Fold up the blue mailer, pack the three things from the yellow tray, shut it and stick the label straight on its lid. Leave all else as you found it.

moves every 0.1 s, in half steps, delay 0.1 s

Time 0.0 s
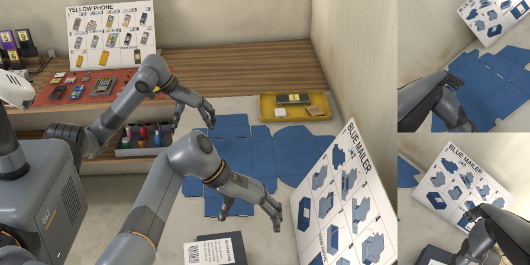C533 R513679433500600500600500490096t517487622i529606624m506607625r482607621e450640353 L478692553499600500400499510096t517513622i529394623m506393625r482393621e390706560

hold
R500496500 L500496500
R500486500e500486500 L500486500e500486500
R500474500e500472500 L500474500e498474499
R498462499e500462500 L498462499e498462499
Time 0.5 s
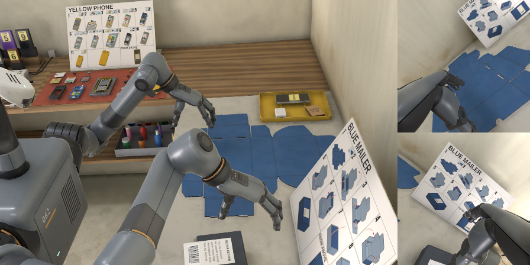C533 R513676433500600500600500490096t517487622i529606624m506607625r482607621e450637353 L478689553499600500400499510096t517513622i529394623m506393625r482393621e391703560

R498452499e500458500 L498452499e503456502
R500446500e499454502 L500446500e507452504
R500452500e499456502 L500452500e503456502
R500458500e500458500 L500458500e500458500
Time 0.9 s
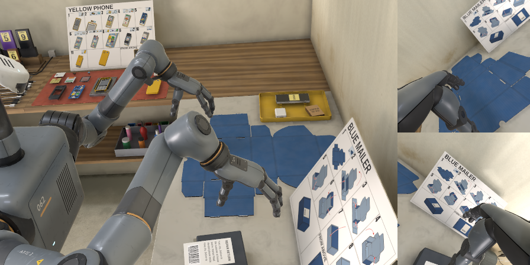C533 R513667433500600500600500490096t517487622i529606624m506607625r482607621e450630353 L478679553499600500400499510096t517513622i529394623m506393625r482393621e391695560

R500460500e500460500 L500460500e498460499
R500460500e500460500 L500460500e500458500
R500462500e500460500 L500462500e498460499
R500460500e500458500 L500458500e500460500
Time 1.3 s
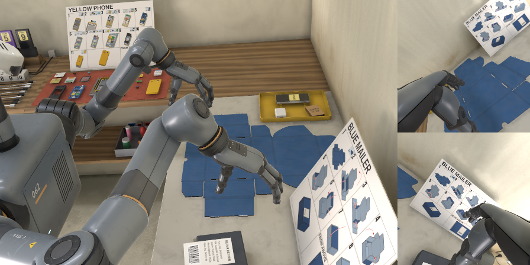C533 R513658433500600500600500490096t517487622i529606624m506607625r482607621e450621353 L478670553499600500400499510096t517513622i529394623m506393625r482393621e391686560

R500458500e500458500 L500458500e500458500
R498458499e500460500 L498458499e500458500
R498460499e500460500 L498460499e500460500
R500462500e500460500 L500462500e498462499
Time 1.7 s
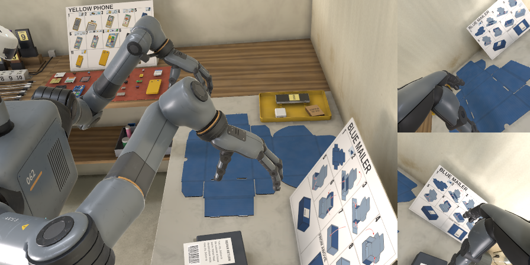C533 R513648433500600500600500490096t517487622i529606624m506607625r482607621e450610353 L478660553499600500400499510096t517513622i529394623m506393625r482393621e391675560

R500462500e500460500 L500462500e498460499
R500464500e500462500 L500466500e497462498
R500474500e501468498 L500474500e493468496
Re502482501
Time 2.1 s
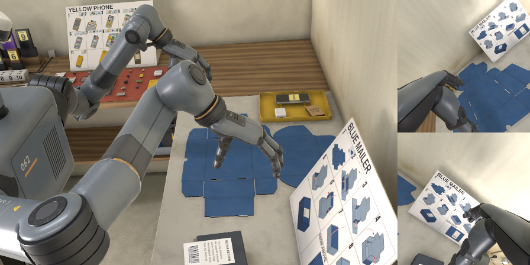C533 R513641433500600500600500490096t517487622i529606624m506607625r482607621e450604353 L478653553499600500400499510096t517513622i529394623m506393625r482393621e391669560

hold
R500500500
hold
hold
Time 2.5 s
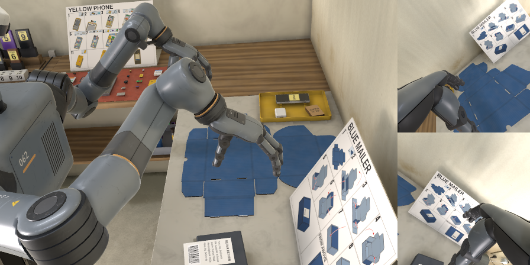C533 R513640434500600500600500490096t517487622i529606623m506607625r482607621e450601353 L478653553499600500400499510096t517513622i529394623m506393625r482393621e390667560

hold
B500500497
B500500491
B500500482
B500500473
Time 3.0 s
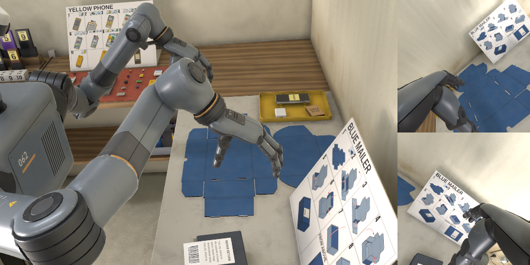C533 R513640432500600500599500489096t517487622i529606623m506607625r482607621e449601352 L480653552499600500401499511096t517513622i529394623m506393625r482393621e391667560

R500500496 L500498496 B500500466
B500500459
R499500497 B500500453
B500500447
